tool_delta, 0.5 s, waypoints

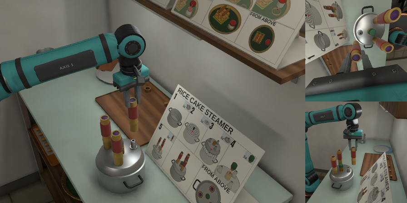R -73 689 950, 0 100 1, -81 1 -59, 29. Camera 968, -1 59 81, 100 1 0

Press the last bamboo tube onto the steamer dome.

R542531491500501500471
